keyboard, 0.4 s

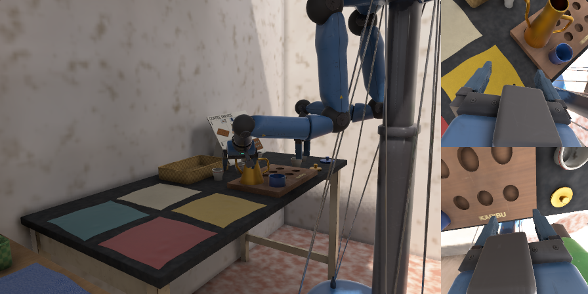R 376 353 1599, 0 100 -2, 60 2 80, 75. L 58 309 1268, -6 74 67, 100 0 9, 94. Base. Camera 1255, -1 18 98, 100 3 0

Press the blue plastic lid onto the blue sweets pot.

R> d52 f1 w68 x5
